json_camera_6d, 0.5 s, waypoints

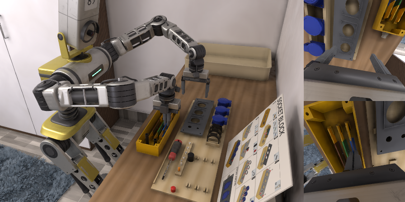R 68 97 1132, 4 86 51, 93 16 -33, 2. L 209 -38 1232, 4 86 51, -93 -15 33, 103. Base. Camera 707, -4 -86 -51
{"right": {"position": [0.068, 0.097, 1.132], "rotation": [0.368, -0.490, 0.790, 0.929, 0.160, -0.333], "gripper": 0.002}, "left": {"position": [0.209, -0.038, 1.232], "rotation": [-0.363, 0.487, -0.794, -0.931, -0.155, 0.331], "gripper": 0.103}, "base": [0.000, 0.000, 0.000]}

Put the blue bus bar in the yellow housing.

{"right": {"position": [0.068, 0.110, 1.139], "rotation": [0.368, -0.491, 0.790, 0.929, 0.159, -0.335], "gripper": 0.000}, "left": {"position": [0.209, -0.038, 1.232], "rotation": [-0.363, 0.487, -0.794, -0.931, -0.155, 0.331], "gripper": 0.103}, "base": [0.000, 0.000, 0.000]}
